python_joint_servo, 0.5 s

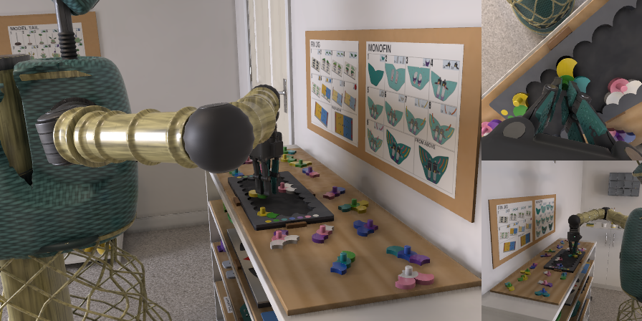R joints 100 55 84 131 -84 -88 127, 546 -175 67, -1 0 -100, 79 62 -1, 12. Torso joints 532. Base. Camera 329 -1420 479, 12 96 -26, 99 -13 -5
arm.servo_j([1.742, 0.967, 1.469, 2.289, -1.466, -1.541, 2.221])
arm.gripper.move(0.012)
torso.move(0.532)
base.move(0.000, 0.000, 0.000)

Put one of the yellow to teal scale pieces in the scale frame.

arm.servo_j([1.735, 0.968, 1.456, 2.293, -1.489, -1.525, 2.244])
arm.gripper.move(0.000)
